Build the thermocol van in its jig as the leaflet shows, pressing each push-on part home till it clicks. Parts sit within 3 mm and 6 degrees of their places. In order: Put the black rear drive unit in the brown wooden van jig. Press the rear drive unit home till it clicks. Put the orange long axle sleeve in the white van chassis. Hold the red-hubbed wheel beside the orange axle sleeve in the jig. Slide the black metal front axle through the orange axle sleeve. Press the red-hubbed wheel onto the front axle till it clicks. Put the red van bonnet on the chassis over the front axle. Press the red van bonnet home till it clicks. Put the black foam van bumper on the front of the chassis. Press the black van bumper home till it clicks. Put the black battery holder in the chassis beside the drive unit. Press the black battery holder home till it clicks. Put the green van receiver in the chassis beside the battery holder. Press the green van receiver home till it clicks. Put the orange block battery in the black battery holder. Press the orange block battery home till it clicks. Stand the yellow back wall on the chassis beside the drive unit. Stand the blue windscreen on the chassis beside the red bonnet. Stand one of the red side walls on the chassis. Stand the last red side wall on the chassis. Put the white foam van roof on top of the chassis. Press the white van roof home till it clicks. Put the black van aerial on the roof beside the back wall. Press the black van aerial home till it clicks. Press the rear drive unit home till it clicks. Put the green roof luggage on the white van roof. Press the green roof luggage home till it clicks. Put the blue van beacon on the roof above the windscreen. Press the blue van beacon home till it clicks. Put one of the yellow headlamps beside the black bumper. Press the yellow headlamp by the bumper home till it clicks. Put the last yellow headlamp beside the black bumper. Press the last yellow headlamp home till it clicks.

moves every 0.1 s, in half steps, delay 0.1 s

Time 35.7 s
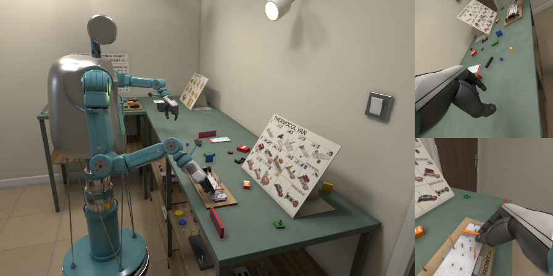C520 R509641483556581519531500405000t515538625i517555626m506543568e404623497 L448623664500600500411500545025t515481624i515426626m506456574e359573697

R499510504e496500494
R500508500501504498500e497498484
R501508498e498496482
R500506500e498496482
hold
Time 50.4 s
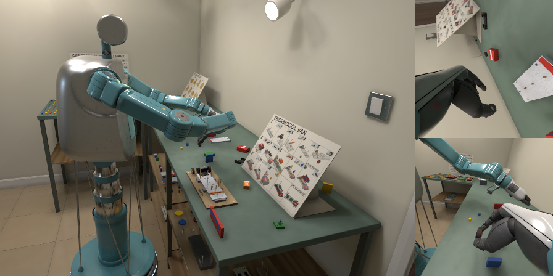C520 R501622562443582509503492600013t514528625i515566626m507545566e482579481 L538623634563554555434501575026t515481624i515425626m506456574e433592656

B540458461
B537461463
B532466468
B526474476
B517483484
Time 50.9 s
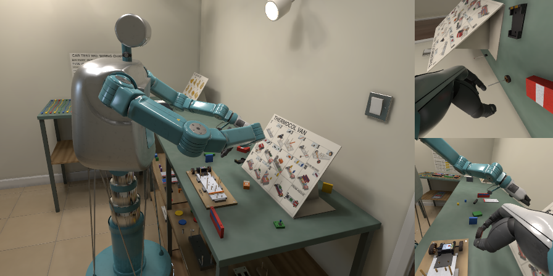C520 R526623528445582517517491598013t514528625i515566626m507545566e494579453 L572623594570554546445500583026t515481624i515425626m506456574e469592633

B507493492
hold
hold
hold
hold
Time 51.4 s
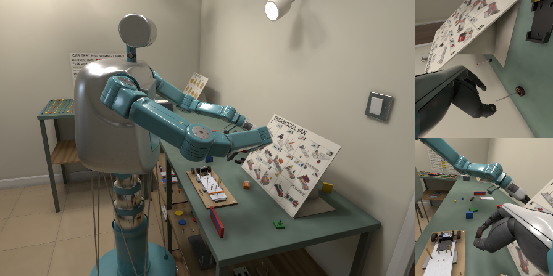C520 R528622523445582518519492598013t514528625i515566626m507545566e495579450 L576623589571554545447500584026t515481624i515425626m506456574e472592631

hold
hold
L500520500
L502544498
L500568498
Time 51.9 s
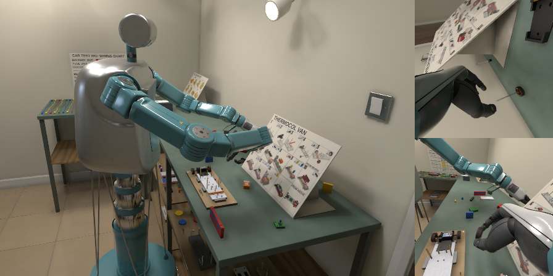C520 R528623523445582518519492598013t514528625i515566626m507545566e495579450 L576626588571555545447500585026t515481624i515425626m506456574e472594629

L500576500
L500566500
L500546500
L500524500
hold
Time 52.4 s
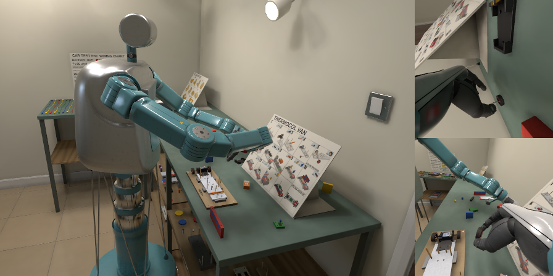C520 R528623523445582518519492598013t514528625i515566626m507545566e495579450 L576642588571554545447500584026t515481624i515425626m506456574e470600624

hold
Rt502506499m500499501
hold
hold
hold
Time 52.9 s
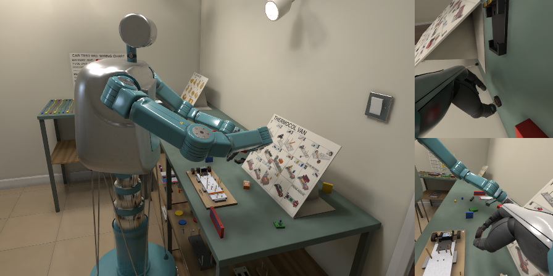C520 R528623523445582518519492598012t516528625i515566626m507544567e495579450 L576642588571554545447500585026t515481624i515425626m506456574e470600624

L513510509500502500500
L527520518500504500500
L533524520
L531522520
L523516514
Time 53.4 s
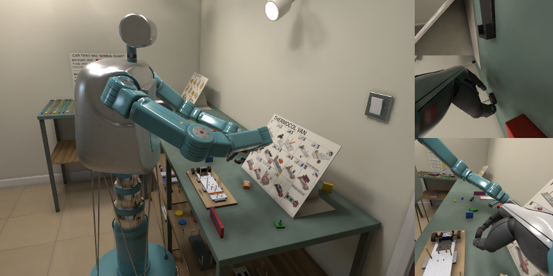C520 R528623523445582518519492598012t516528625i515566626m507544567e495579450 L583647592572554543448500585026t515481624i515425626m506456574e474598620

L515512509
L508506505
Rt499506499
L500502502
hold
